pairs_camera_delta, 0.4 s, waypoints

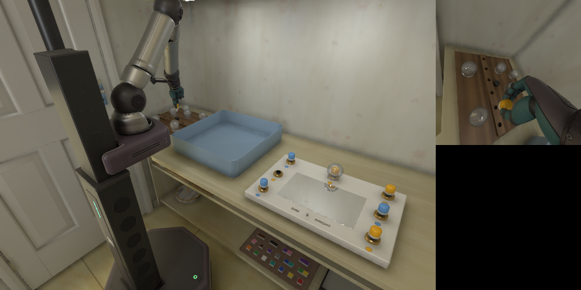R -244 -233 1351, 6 87 50, -11 -49 86, 18, tips 15 30 124, 24 61 125, 6 63 125, -10 43 56, -22 42 51. Base. Camera 606, -5 -87 -49

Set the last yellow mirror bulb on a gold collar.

position x=+105 y=+56 z=-108 rotation rx=-1.1 ry=-10.6 rz=-5.9 grip=-15 thumb thumb_x=+1 thumb_y=+22 thumb_z=-7 index index_x=-2 index_y=-9 index_z=-3 middle middle_x=+0 middle_y=-11 middle_z=-5 ring ring_x=+0 ring_y=-1 ring_z=+0 little little_x=+1 little_y=+0 little_z=+0 | base forward=+0 left=+0 turn_left=+0.0
